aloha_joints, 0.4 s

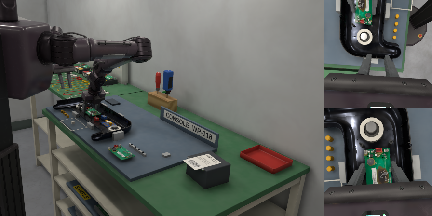R joints 89 50 -116 113 -40 -13 92, 463 -110 36, 25 34 -91, 81 -59 0, 60. L joints 106 22 -119 83 -59 35 29, 509 53 130, -20 -28 -94, -81 59 0, 30. Torso joints 771. Base. Camera -1026 -920 664, 90 26 -34, 29 -96 4
[1.850, 0.381, -2.077, 1.452, -1.025, 0.614, 0.509, 0.28, 1.561, 0.874, -2.016, 1.980, -0.705, -0.226, 1.608, 0.55, 0.771, 0.000, 0.000, 0.000]

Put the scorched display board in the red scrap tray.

[1.850, 0.382, -2.076, 1.453, -1.024, 0.613, 0.509, 0.28, 1.582, 0.884, -2.002, 1.999, -0.733, -0.216, 1.625, 0.51, 0.771, 0.000, 0.000, 0.000]
